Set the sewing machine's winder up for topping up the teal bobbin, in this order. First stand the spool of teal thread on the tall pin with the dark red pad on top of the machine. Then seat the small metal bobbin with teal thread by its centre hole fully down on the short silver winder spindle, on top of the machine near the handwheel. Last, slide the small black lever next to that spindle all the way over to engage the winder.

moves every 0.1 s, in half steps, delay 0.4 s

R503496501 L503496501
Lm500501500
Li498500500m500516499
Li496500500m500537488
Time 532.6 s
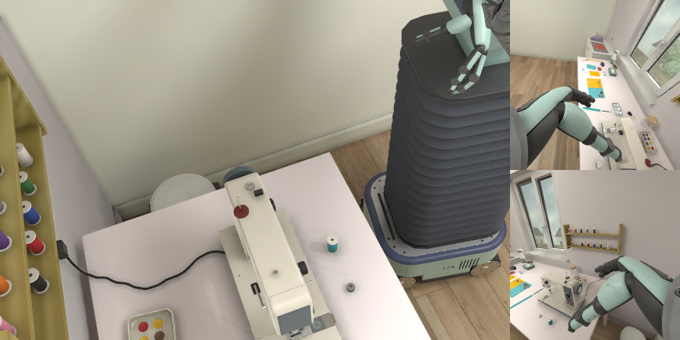C553 R505686527521565427408487462081t513490603i518589604m503590605e535695632 L554667416421558482457467584081t513510603i518411604m503411605e640656411

L504498502i496500500m501546468
Li497500500m502534463
hold
L503496501
Lm500501494
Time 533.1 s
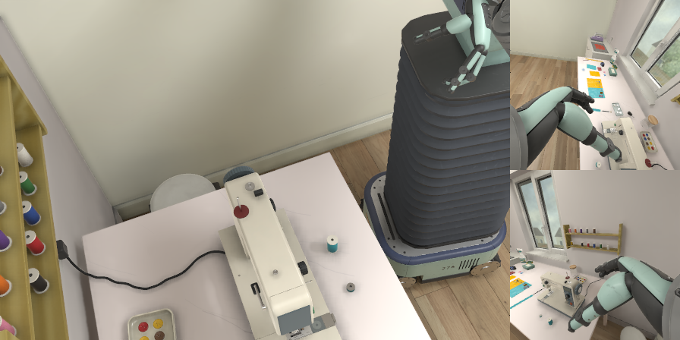C553 R505686527521565427408487462081t513490603i518589604m503590605e535695632 L554667416421558482457467584068t513510603i514411604m504448592e640656411

Lm500500496
L501498502
L493506504503504498500
L477518509510512496500e483506487
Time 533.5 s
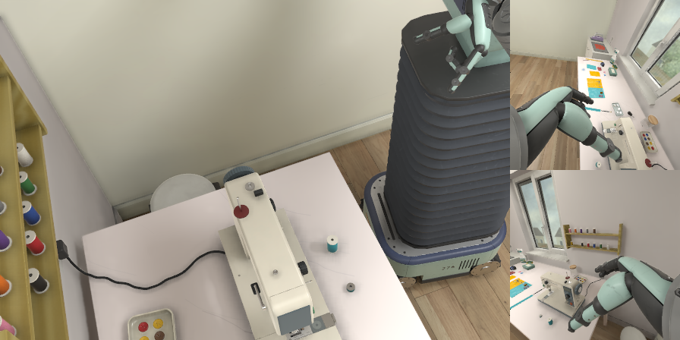C553 R505686527521565427408487462081t513490603i518589604m503590605e535695632 L554667416421558482457467584061t513511603i513411604m505463565e640656411

L461532513517518494500e471510480
L446548519526522493500e460516473
L435564528537528491500e450524465
L426578541547532492500e442536460
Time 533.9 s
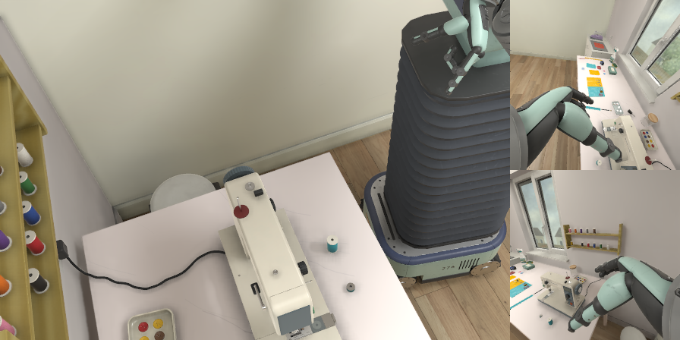C553 R506686527521565427408487462081t513490603i518589604m503590605e535695632 L551670417421560488460465585061t513511603i513411604m505463563e637656410

R503498501 L423588555560532494500e436550457
L423596566573528497500
L423598573586520498500e434584458
L425596577600510499500
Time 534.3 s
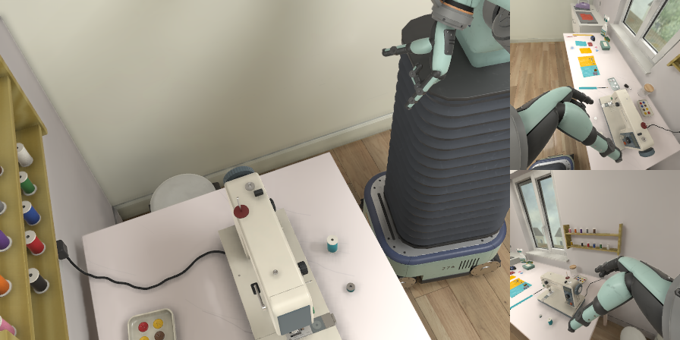C553 R505686527521565427408487462081t513490603i518589604m503590605e535695632 L537684424426564520474445579061t513511603i513411604m505463563e626661402

L427592569612494499500
L427588550618474497500e463640483
L429588525627450489500e486652497
L437582504636428470500e503658512
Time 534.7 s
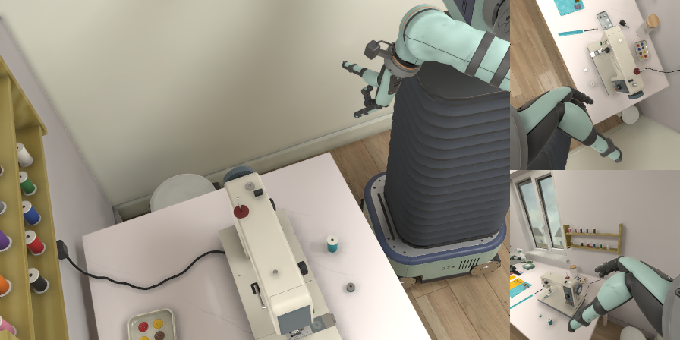C553 R505686527521565427408487462081t513490603i518589604m503590605e535695632 L520706441434536566481407532061t513511603i513411604m505463563e611680393

L453568489639422451500e516644526
L471558480638430442500e524628535
L484554474638438442500e529614543
L493558469640444444500e534604552
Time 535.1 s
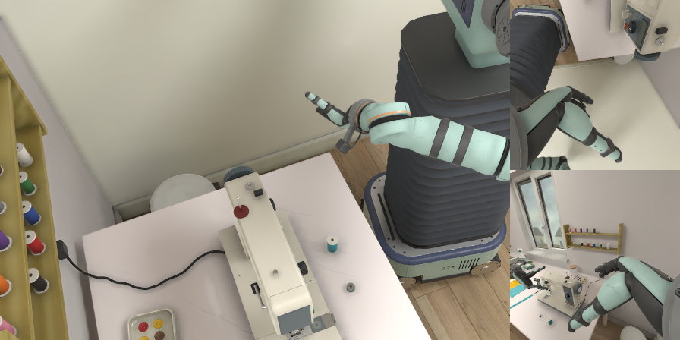C553 R505686527521565427408487462081t513490603i518589604m503590605e535695632 L502724447412485545480426436061t513511603i513411604m505463563e607713392

L503566463640448449500e539596558
L514572458641448455500e544590564
L525578456639446463500e548580569
L534584456635446471500e548570574
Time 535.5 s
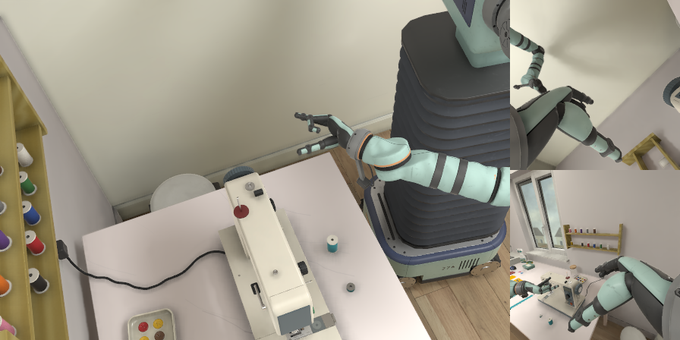C553 R506686527521565427408487462081t513490603i518589604m503590605e535695632 L497738439401512491512526404061t513511603i513411604m505463563e613738401

L542584458627446478500e546560575
L550586462619446483500e546552575
L554584466609444489500e543542572
L558580471596444492500e539532570
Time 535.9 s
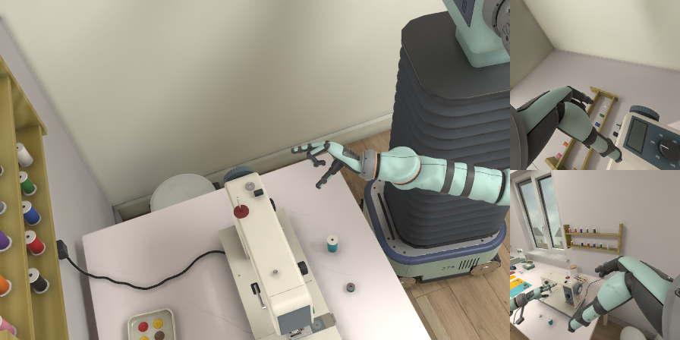C553 R505686527521565427408487462081t513490603i518589604m503590605e535695632 L502757429416554491555582485061t513511603i513411604m505463563e624755416

L559572478584448495500e534526566
L556564484572452498500e530520559
L551554487557456497500e523514549
L544544491546462498500e518510541
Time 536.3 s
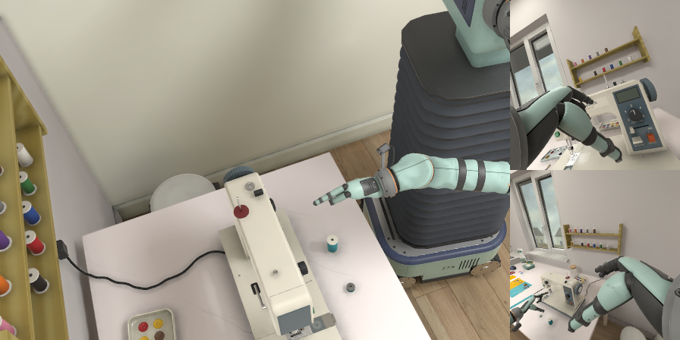C553 R506686527521565427408487462081t513490603i518589604m503590605e535695632 L514777422422562509549552570061t513511603i513411604m505463563e633764431

L536534497535472500500e513508532
L527522498523480500500e509506523
R503496501 L515510498512488500500e505502511
Le500500504
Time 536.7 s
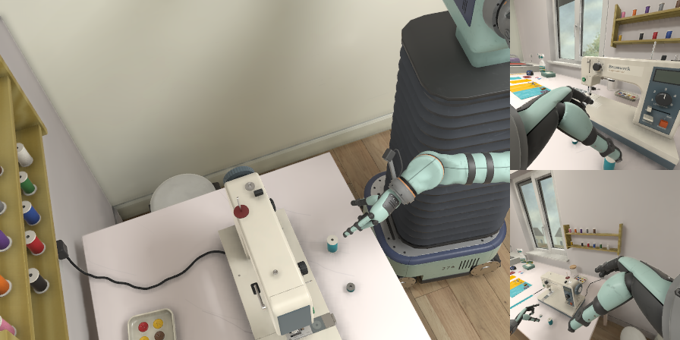C553 R506686527521565427408487462081t513490603i518589604m503590605e535695632 L525790419420558511521511597061t513511603i513411604m505463563e639768442

hold
hold
hold
hold
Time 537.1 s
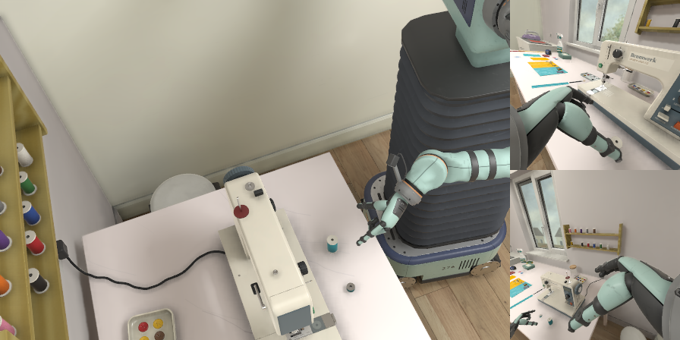C553 R505686527521565427408487462081t513490603i518589604m503590605e535695632 L529793418418557510511500599061t513511603i513411604m505463563e641768446

L503494501
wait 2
L503500501
L498514501t500494501i500505501
L492534503t500489501i500511501
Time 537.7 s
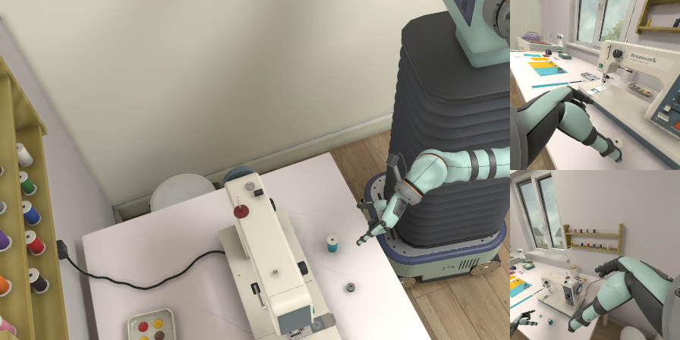C553 R505686527521565427408487462081t513490603i518589604m503590605e535695632 L529793418419557509512500599061t513511603i513411604m505463563e641768446

L488550503t500488501i500512501
L485556502t500488500i500513500
L489546502t500494500i500502500
L494530501t500490500i500510500m500500499e487504501
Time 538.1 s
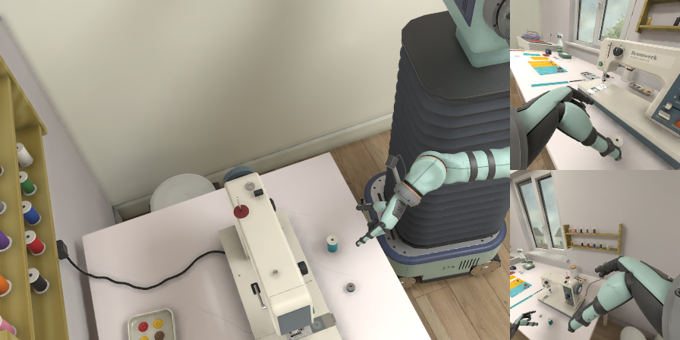C553 R506686527521565427408487462081t513490603i518589604m503590605e535695632 L528797419419557510512500599052t513505604i513417605m505463563e639769447

L498514501t500497500i500503500e494500494
Lt500494500i500506500e499500498
Lt501481497i501518497m500500498
Lt500499500i500502500m500500501
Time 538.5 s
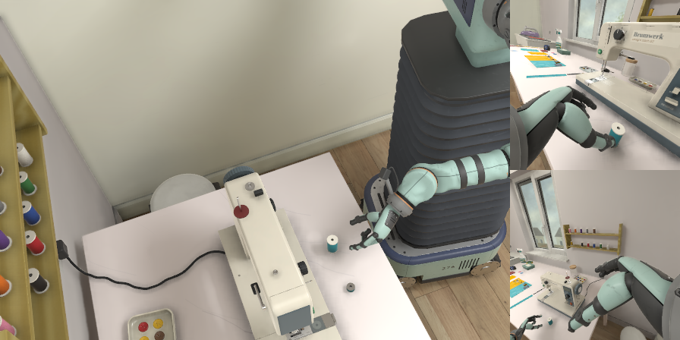C553 R505686527521565427408487462081t513490603i518589604m503590605e535695632 L525808419418557509512500599035t513493605i513428605m505463563e635771450

Li500495500m500500501
hold
hold
Lt500502500
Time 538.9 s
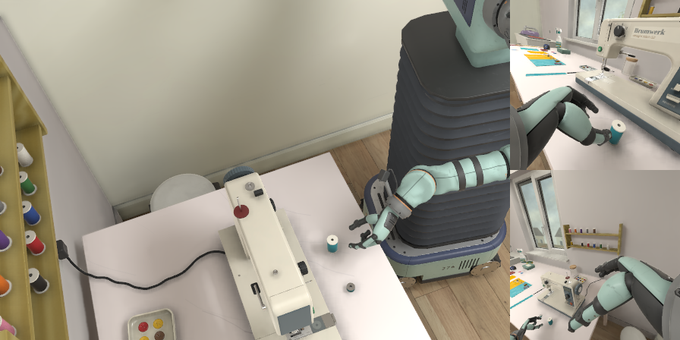C553 R506686527521565427408487462081t513490603i518589604m503590605e535695632 L525808419419557509512500599016t513481604i513441604m505463561e635771450

hold
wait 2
L485510502t500497500i500503500
L470524505t500492499i500507500m500500499
L464528506t500497500i500502500m500501500
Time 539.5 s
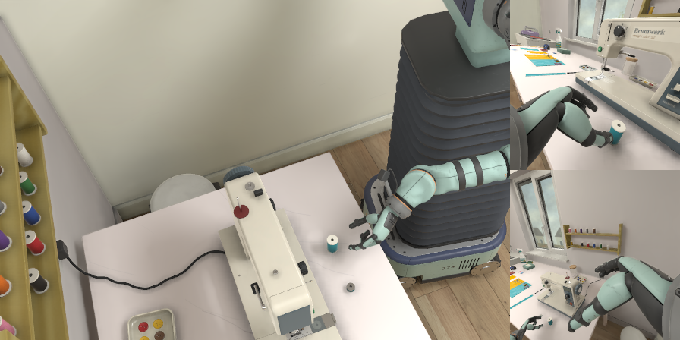C553 R506686527521565427408487462081t513490603i518589604m503590605e535695632 L525808419419557509512500599030t513489605i513432605m505463562e635771450

L464528506t500501500i500499500
L468526506m500500501
L474520504
L488510503501500497500
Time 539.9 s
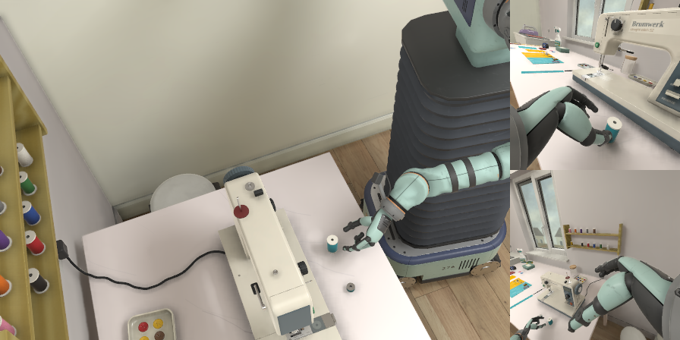C553 R505686527521565427408487462081t513490603i518589604m503590605e535695632 L519813420418557510512500599022t513485604i513436605m505463562e628773452

L498502501
hold
hold
hold
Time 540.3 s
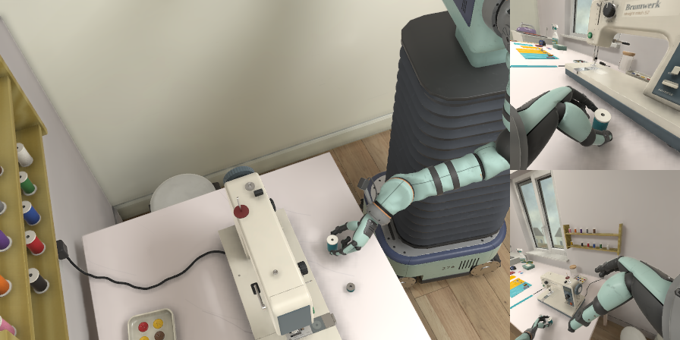C553 R505686527521565427408487462081t513490603i518589604m503590605e535695632 L513818421419558510512500599026t513487604i513434605m505463563e621774454

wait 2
Lt500498500i500501500
L501498497t500492499i500507499m500500498
Lt500495500i500504500m500500499
Lt500496500i500504500
Lt500497501i500503501m500500501
Lt500497500
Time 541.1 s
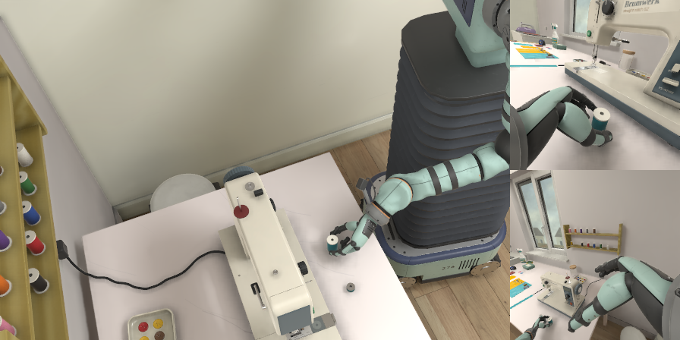C553 R505686527521565427408487462081t513490603i518589604m503590605e535695632 L513818421419558510512500599025t513487604i513435605m505463563e621774453

Lt500496500i500504500
Lt500495500i500505500
Lt500498500i500503500
Lt500494498i500507498m500500499
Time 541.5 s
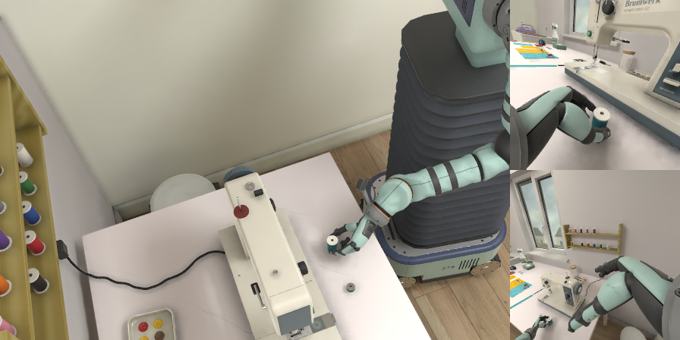C553 R505686527521565427408487462081t513490603i518589604m503590605e535695632 L513819421419558510512500599017t513481605i513440605m505464562e621774453

Lt501487496i502514496m500500497
Lt502481494i503518494
Lm500500497
Lt502481494i502518494m500500497
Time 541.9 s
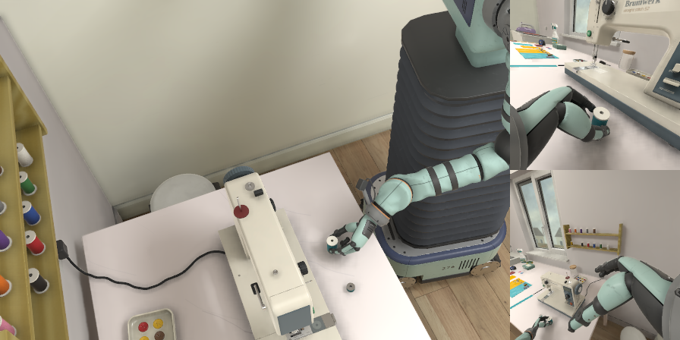C553 R505686527521565427408487462081t513490603i518589604m503590605e535695632 L513819421419558510512500599014t513479605i513442606m505464562e621774453

hold
Lm500500497
L500492500
L500472500
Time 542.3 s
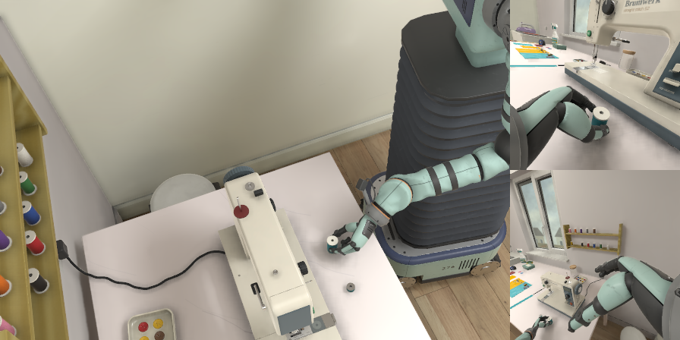C553 R505686527521565427408487462081t513490603i518589604m503590605e535695632 L513819421419558510512500599011t513477604i514444605m505463559e621774453

L500450500m500500498
L498426501e513494475
L496408500e508492471
L488400500m500499498e495494477
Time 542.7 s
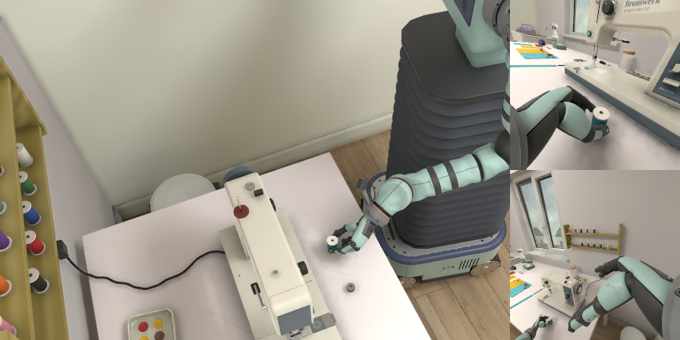C553 R505686527521565427408487462081t513490603i518589604m503590605e535695632 L513817421419558510512500599011t513477604i513444605m505463556e621774453

L481398500e483496480
L479400501e473498484
L478398499e464500487
L478398499e454500491
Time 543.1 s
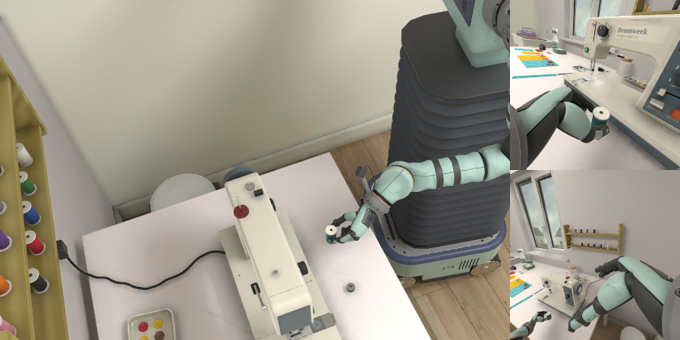C553 R506686527521565427408487462081t513490603i518589604m503590605e535695632 L512800421419558510512500599011t513477604i513444605m505463554e623773448

L478398502e446498493
L474398500e435494493
L470402497e424490495
L464404494497500499500e415486496
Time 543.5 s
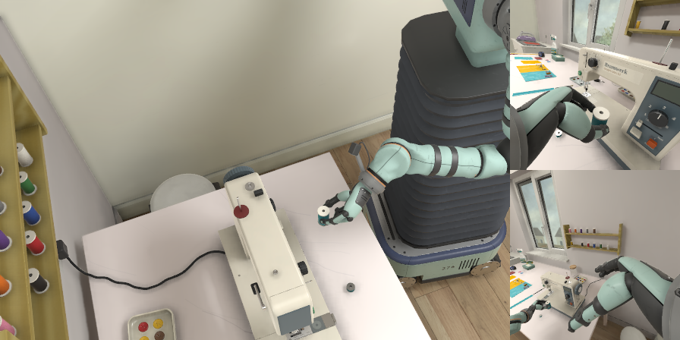C553 R505686527521565427408487462081t513490603i518589604m503590605e535695632 L507778421419558510512500599012t513477604i513444605m505462552e615773445

L457408491e407478494
L446414489500500500500e405468491
L435424486e405460488
L425438481e413452485
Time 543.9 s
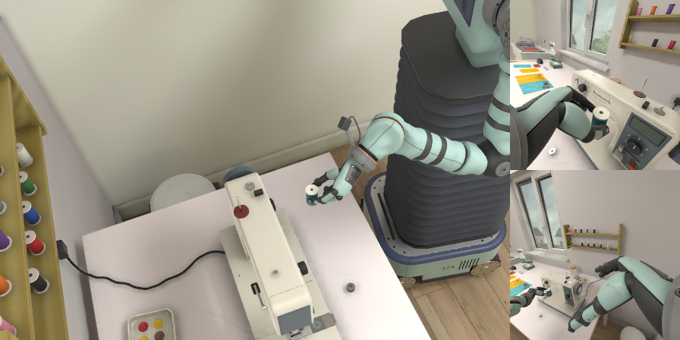C553 R506686527521565427408487462081t513490603i518589604m503590605e535695632 L500756420419558510512500599012t513477604i513444605m505462552e599770444

L417454476e421448483
L416464474e431446479
L421474476e442448482
L439492481498500501500e461462486
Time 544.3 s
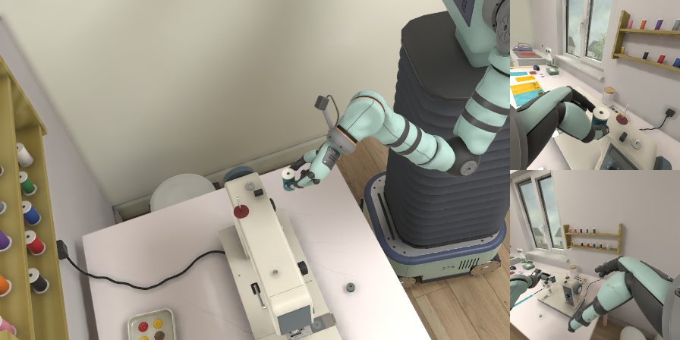C553 R505686527521565427408487462081t513490603i518589604m503590605e535695632 L486739417420559510512500599012t513477604i513444605m505462552e578762441

L459512488e483480492
L481526493e499496494
L496528498
L502518499
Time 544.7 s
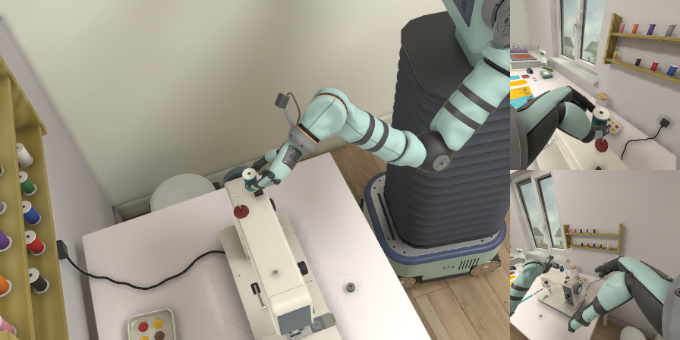C553 R505686527521565427408487462081t513490603i518589604m503590605e535695632 L468732412420559510512500599012t513477604i513444605m505462552e565751437

hold
hold
hold
hold
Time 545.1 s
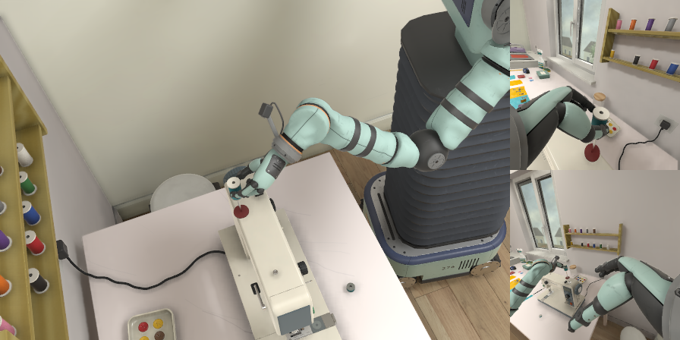C553 R506686527521565427408487462081t513490603i518589604m503590605e535695632 L463738411420559510512501599012t513477604i513444605m505462552e565751437

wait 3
L505500504
L505502509
hold
hold
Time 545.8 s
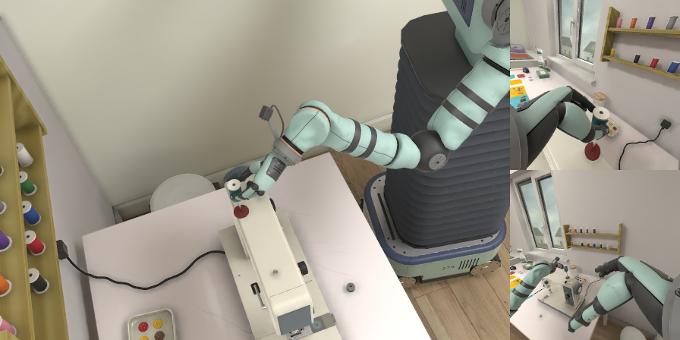C553 R505686527521565427408487462081t513490603i518589604m503590605e535695632 L463738411420559509512501599012t513477604i513444605m505462552e565751437

hold
hold
L503498501
L503500501
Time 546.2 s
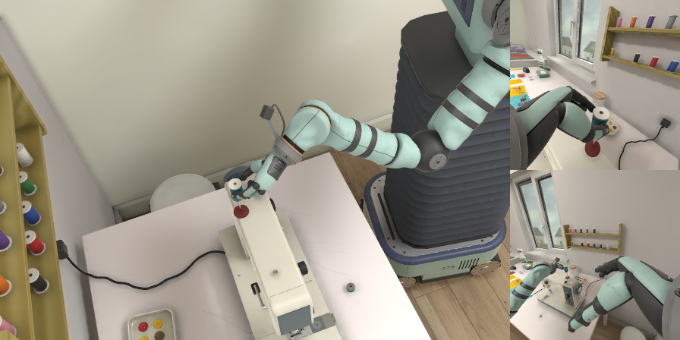C553 R505686527521565427408487462081t513490603i518589604m503590605e535695632 L464739412420559509512501599012t513477604i513444605m505462552e566752437

L503502501
L502504499
L502506499
L503508501
L502498499
Lt499482495
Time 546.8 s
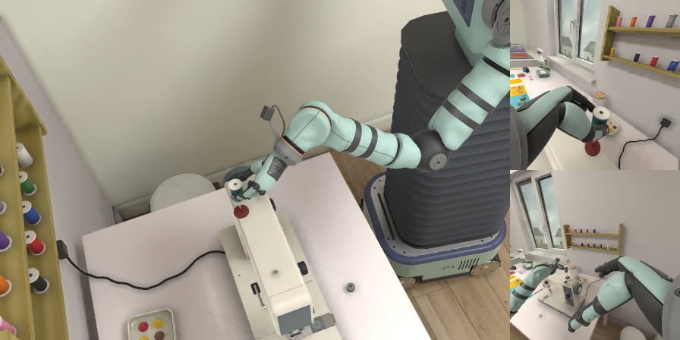C553 R506686527521565427408487462081t513490603i518589604m503590605e535695632 L464740412420559510512501599012t514477604i513444605m505462552e566752437

hold
hold
hold
hold
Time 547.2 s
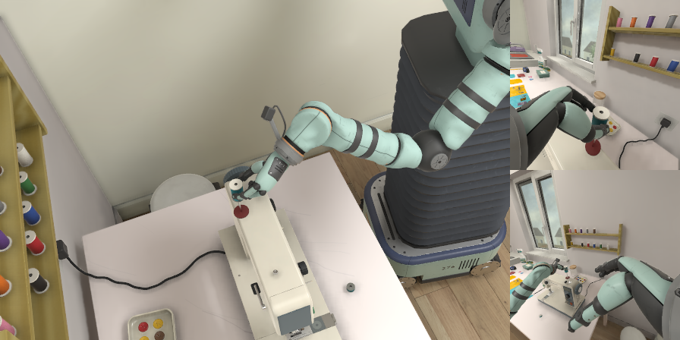C553 R506686528521565427408487462081t513490603i518589604m503590605e535695632 L464740412420559510512501599012t514477604i513444605m505462552e566752437

hold
L500496500
L500492500
L502492499
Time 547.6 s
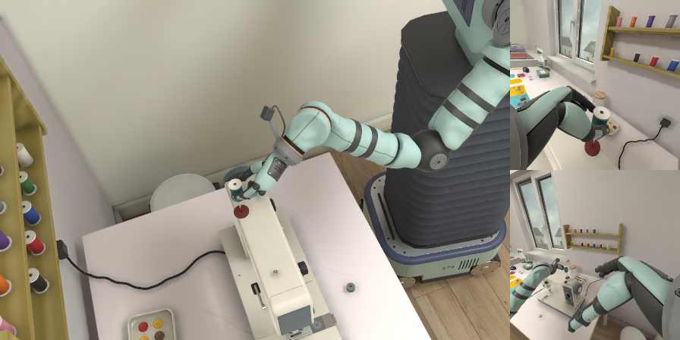C553 R506686528521565427408487462081t513490603i518589604m503590605e535695632 L464740412420559510512501599012t513477604i513444605m505462552e566752437

hold
hold
hold
hold
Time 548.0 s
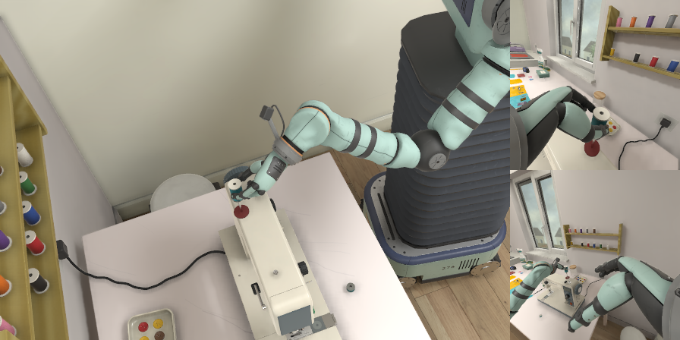C553 R505686527521565427408487462081t513490603i518589604m503590605e535695632 L463739412420559510512501599012t512477604i513444605m505462552e566752438

hold
Lt502481494
hold
L503496501
hold
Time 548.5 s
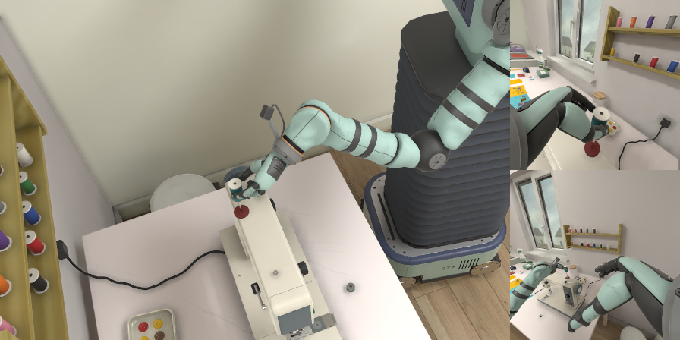C553 R505686527521565427408487462081t513490603i518589604m503590605e535695632 L464739412420559509512501599012t512477604i513444605m505462552e566752438

hold
L503496501504500500500
L502496499509500499500
L502494499507500500500
L503494498506500501500
Lt503481494
hold
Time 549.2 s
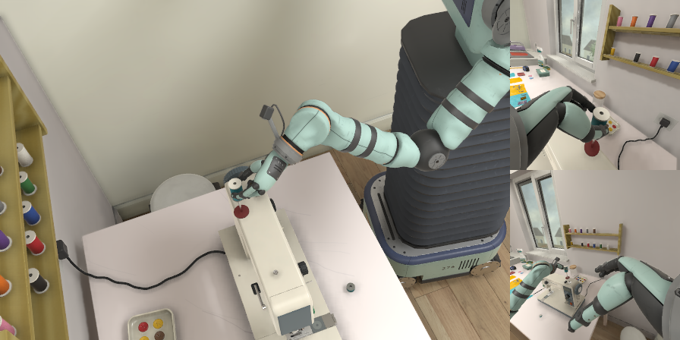C553 R505686527521565427408487462081t513490603i518589604m503590605e535695632 L464739412420559512512497599012t512477604i513444605m505462552e565751438

hold
hold
hold
hold
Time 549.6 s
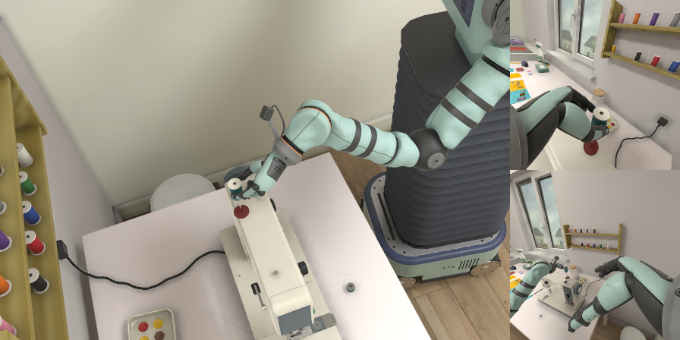C553 R505686527521565427408487462081t513490603i518589604m503590605e535695632 L464738412420558513512495599012t513477604i513444605m505462552e565751438

L502498499
L502500499
L503502501
L504504500
L503506501
L503508501
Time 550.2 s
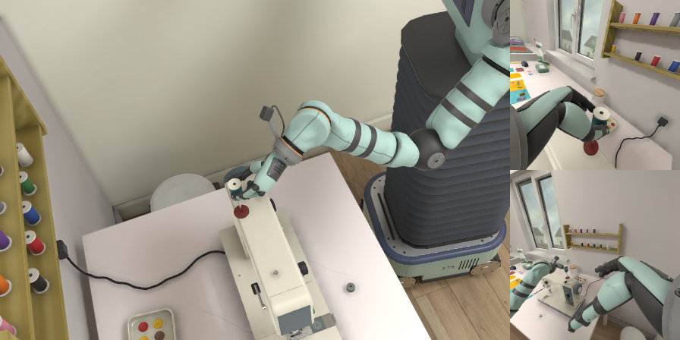C553 R505686527521565427408487462081t513490603i518589604m503590605e535695632 L463739411420558513512495599012t513477604i513444605m505462552e565751438

L503508501502500499500
L500496500500500500500
L499496498500500500500
L500498500
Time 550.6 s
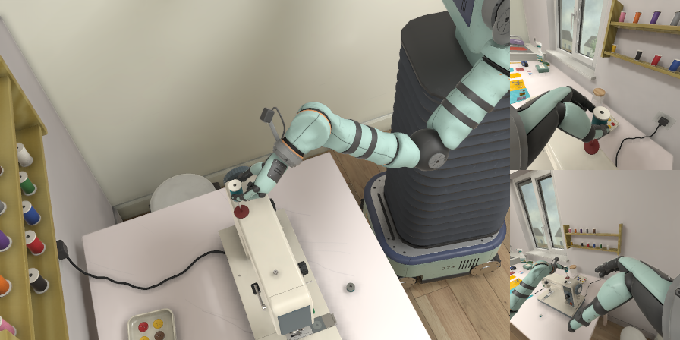C553 R506686528521565427408487462081t513490603i518589604m503590605e535695632 L464740412419558513512495599012t514477604i514444605m505462552e566752438

hold
hold
hold
L502492499502500499500
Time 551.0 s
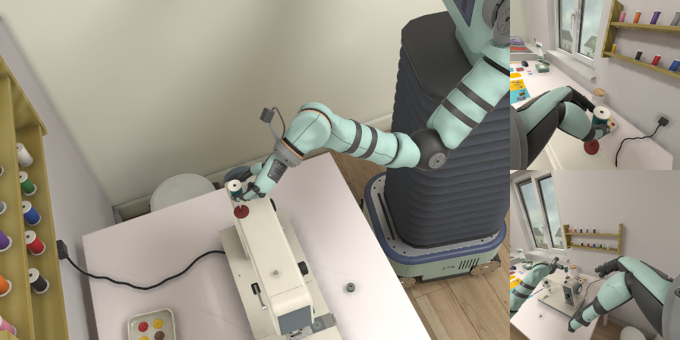C553 R505686527521565427408487462081t513490603i518589604m503590605e535695632 L464740411420558513512495599012t514477604i513444605m505462552e565752438

L502488499
hold
hold
hold
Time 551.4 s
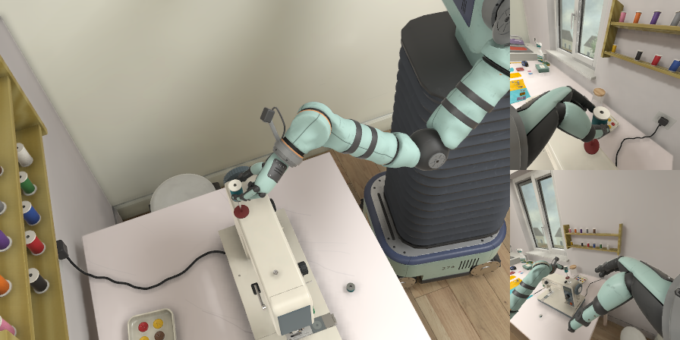C553 R506686527521565427408487462081t513490603i518589604m503590605e535695632 L464739411420558513512494599012t514477604i513444605m505462552e565752438

hold
L503496501
hold
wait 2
Lt500481494
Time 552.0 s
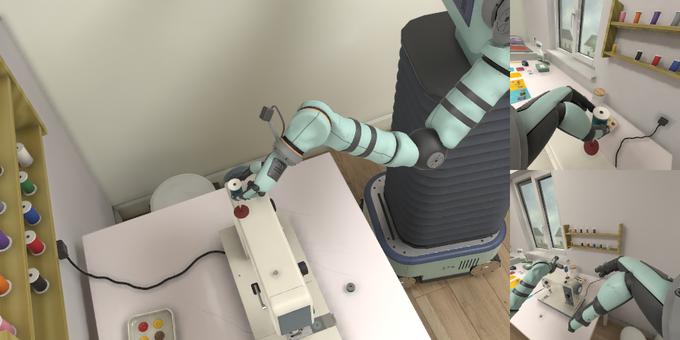C553 R505686527521565427408487462081t513490603i518589604m503590605e535695632 L464738411420558513512494599012t514477604i513444605m505462552e565751438

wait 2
L503498501
L504500500
L503502498
L502504499
L503506501
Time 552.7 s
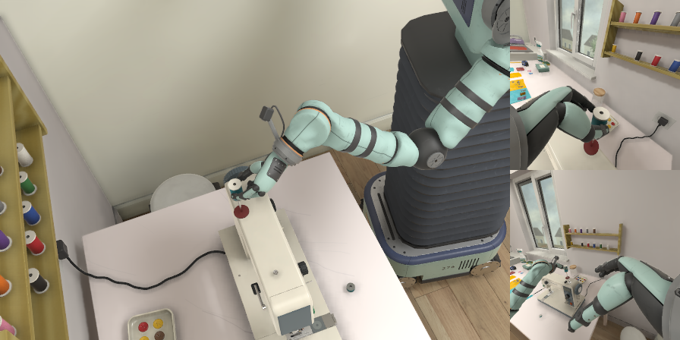C553 R505686527521565427408487462081t513490603i518589604m503590605e535695632 L464738411420558513512494599012t513477604i513444605m505462552e565751438

L503508501
L503504501
hold
hold
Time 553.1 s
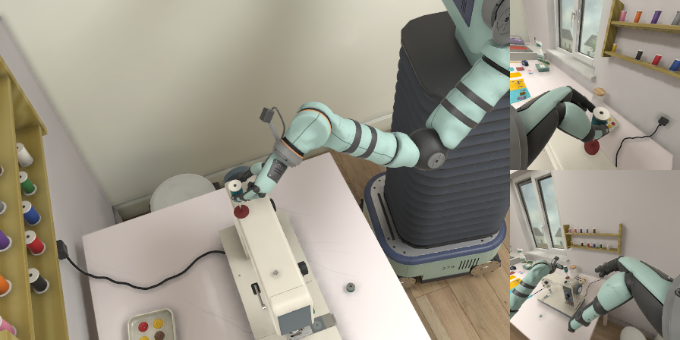C553 R505686527521565427408487462081t513490603i518589604m503590605e535695632 L464740411420558513512494599012t513477604i513444605m505462552e565752438

L503512501
L503528501
L503532501
L503532501
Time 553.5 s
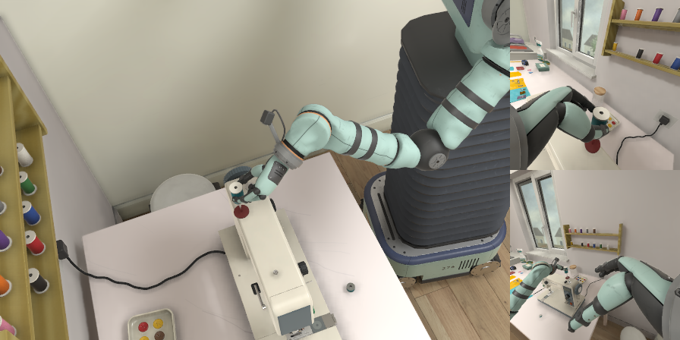C553 R505686527521565427408487462081t513490603i518589604m503590605e535695632 L464741411420558513512494599012t513477604i513444605m505462552e566752438

L503528501
L503522501
L503516501
L503508501t501486496i501513496
